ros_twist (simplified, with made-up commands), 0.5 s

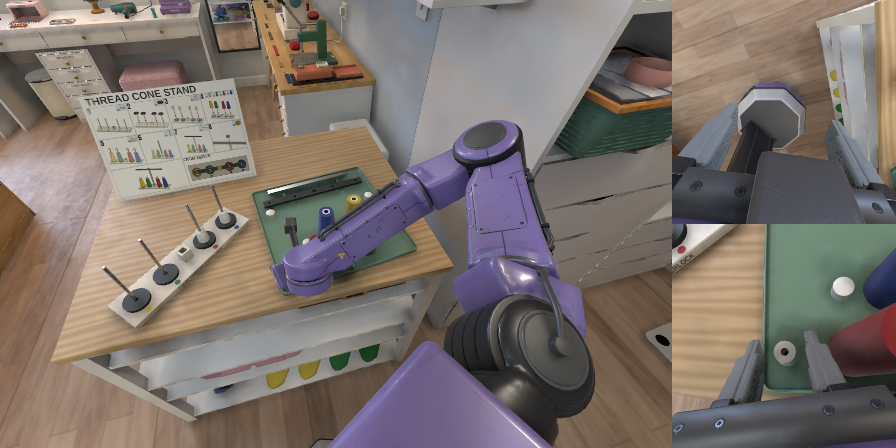R 476 -236 51, 60 -13 -79, -21 -98 0, 44. L 427 278 228, 0 0 -100, 56 -83 0, 94. Base. Camera 109 -53 641, 50 -45 -74, -67 -74 0

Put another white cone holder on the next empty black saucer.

right_twist: {linear: {x: 0.000, y: -0.002, z: -0.016}, angular: {x: 0.00, y: 0.00, z: 0.00}}
right_gripper: {position: 0.044}
left_twist: {linear: {x: 0.000, y: 0.000, z: 0.000}, angular: {x: 0.00, y: 0.00, z: 0.00}}
left_gripper: {position: 0.094}
cmd_vel: {linear: {x: 0.000, y: 0.000}, angular: {z: 0.000}}
